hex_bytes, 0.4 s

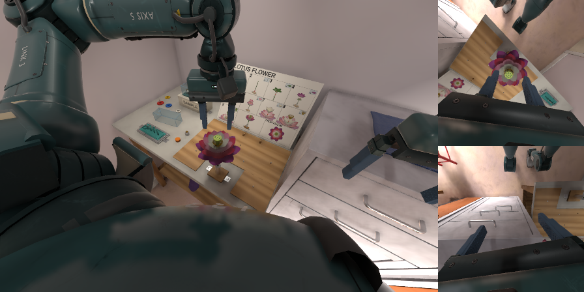R 296 234 118, 0 100 1, -93 0 38, 110. L -5 240 284, -1 100 -2, -100 -1 4, 50. Base. Head 34 49. Camera 536, 0 76 65, 100 0 0

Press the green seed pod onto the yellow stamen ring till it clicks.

80080080080080080000081F8017DD80B7DE7FE8B3800800800800800
